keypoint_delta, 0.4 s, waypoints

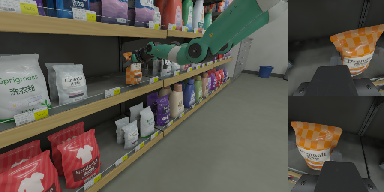R -23 144 1000, -79 43 43, 47 -1 88, 0. L -105 143 901, -63 43 65, 72 1 70, 0. Base. Camera 807, 1 35 94, 100 -2 0

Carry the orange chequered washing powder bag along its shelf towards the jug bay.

R493471501496498495500498503 L498472506500497503500498503
